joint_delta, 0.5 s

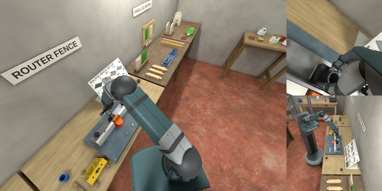R joints -37 57 90 18 -3, 498 342 102, -28 -25 -92, 71 59 -38, 26, tips 16 26 124, 22 67 125, 4 67 125. Torso joints 830. Base. Camera 15 160 925, 62 -11 -78, -17 -99 0

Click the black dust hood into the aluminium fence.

R500508495497500485t501508498i499494498m500497499 B500500500
